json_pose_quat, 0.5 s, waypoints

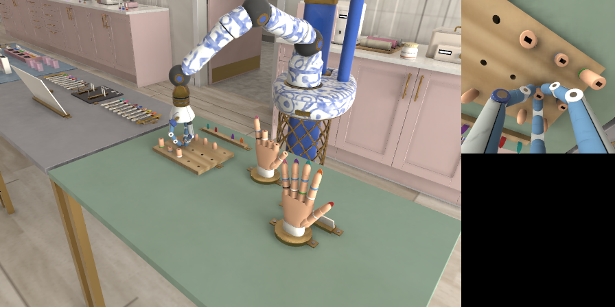R 471 -355 31, 0 0 -100, -36 -93 -1, 11, tips 0 -12 146, 13 7 146, -12 6 146. Base. Camera 1477 210 622, -82 -31 -49, -36 93 2
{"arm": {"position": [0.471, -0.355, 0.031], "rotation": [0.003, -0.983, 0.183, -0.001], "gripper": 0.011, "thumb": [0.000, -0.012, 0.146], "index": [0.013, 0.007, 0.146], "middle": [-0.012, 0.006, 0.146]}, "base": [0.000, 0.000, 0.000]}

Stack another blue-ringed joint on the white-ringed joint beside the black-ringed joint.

{"arm": {"position": [0.497, -0.220, 0.161], "rotation": [0.023, -0.982, 0.185, -0.002], "gripper": 0.001, "thumb": [0.000, 0.002, 0.138], "index": [-0.008, -0.002, 0.133], "middle": [0.007, -0.004, 0.134]}}
